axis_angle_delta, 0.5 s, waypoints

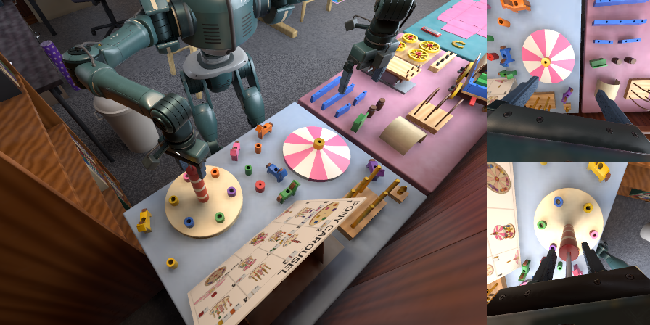R 543 -286 198, 0 0 -100, -79 -62 0, 49. L 522 240 276, 0 0 -100, 0 100 0, 110. Base. Camera 926 -291 750, -52 21 -83, 41 91 -3

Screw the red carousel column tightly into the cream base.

right position: 0.0 0.0 0.0; rotation: 0.01 0.00 1.00 61.2
left position: 0.0 0.0 0.0
base: 0.0 0.0 0.0
